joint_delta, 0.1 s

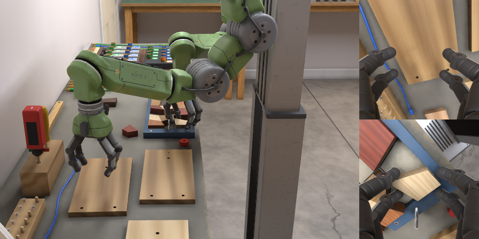R joints -50 -52 30 122 138 124 49, 171 -82 37, -1 2 -100, -74 67 2, 51, tips 19 -34 146, 18 33 146, -18 33 147, -18 -34 147. L joints 21 -31 65 75 53 -138 15, 396 317 90, 0 0 -100, -96 29 0, 65, tips 19 40 146, 18 -41 147, -18 -41 147, -18 41 147. Torso joints 808. Base. Camera 189 1386 679, 0 -92 -40, -100 1 0

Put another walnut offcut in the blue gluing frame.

R501499502500499502498501t500499500i500501500m500501500r500499500 L500500500500500500500499t500500500m500500500r500500500 B500500500
